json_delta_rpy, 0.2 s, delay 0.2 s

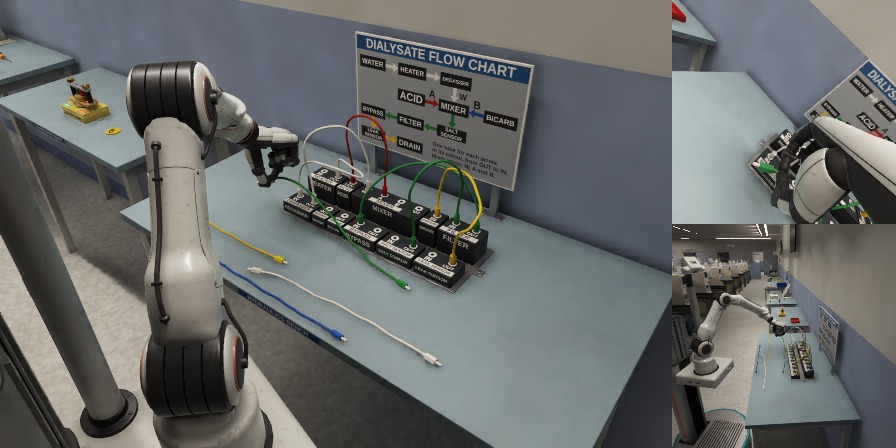R 485 568 139, 11 -4 -99, 88 46 8, 0, tips 27 56 155, 29 75 157, 9 64 89, -15 61 80, -31 60 72. Base. Camera -34 -521 836, 44 69 -57, 82 -56 -5

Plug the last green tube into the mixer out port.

{"arm": {"position": {"x": 24.7, "y": -46.3, "z": 19.7}, "rotation": {"roll": -6.4, "pitch": -4.6, "yaw": 3.9}}}
